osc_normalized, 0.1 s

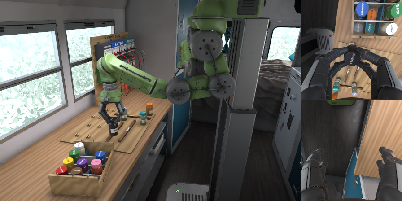R 151 -595 169, 0 0 -100, 100 2 0, 126, tips 18 -74 147, 18 74 147, -18 74 147, -18 -74 147. L 464 208 193, -1 -1 -100, 100 6 -1, 17, tips 19 17 145, 18 -16 145, -18 -17 145, -18 18 146. Base. Camera 169 1059 634, 13 -92 -37, -99 -14 0

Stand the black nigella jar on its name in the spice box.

[0.000, 0.000, 0.000, 0.000, 0.000, 0.000, -1.00, 0.000, 0.000, 0.000, 0.000, 0.000, 0.000, 0.000, 0.000, 0.000, 0.000, 0.000, 0.000, 0.021, 0.146, 0.003, 0.000, 0.000, 0.000, 0.97, 0.000, 0.000, 0.000, 0.000, 0.000, 0.000, 0.000, 0.000, 0.000, 0.000, 0.000, 0.000, 0.000, 0.000, 0.000]
